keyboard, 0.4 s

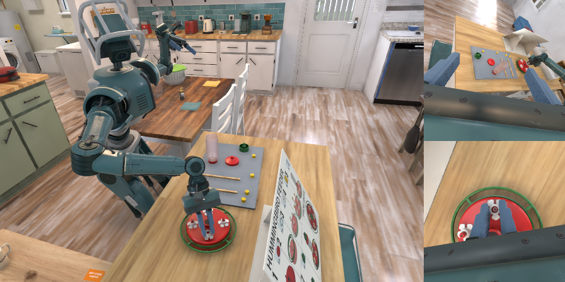R -42 654 524, 17 87 -46, -94 1 -33, 17. L -141 279 1336, 66 38 -65, -55 -34 -76, 110. Base. Camera 718, -2 53 85, 100 4 0

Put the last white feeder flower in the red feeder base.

R> f8 x17
